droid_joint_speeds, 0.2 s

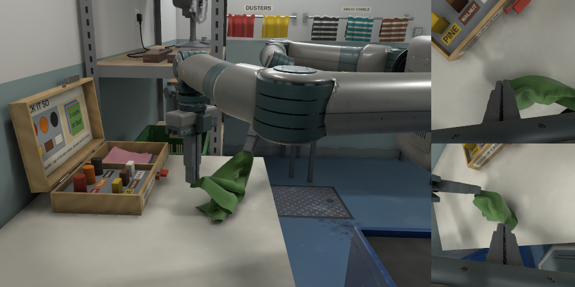R joints 93 41 -93 131 -111 53 -54, 525 -12 119, 29 57 -77, -35 -68 -64, 2. L joints 91 24 -87 88 90 -93 30, 660 98 80, 0 0 -100, -55 -84 0, 2. Torso joints 598. Base. Camera 547 898 426, 7 -95 -31, -100 -8 1

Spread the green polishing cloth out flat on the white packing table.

[0.20, -0.34, 0.15, -0.06, 0.14, 0.18, 0.28, 0.98, 0.20, 0.09, 0.06, -0.04, 0.16, -0.15, -0.74, 0.98, 0.008, 0.000, 0.000, 0.00]
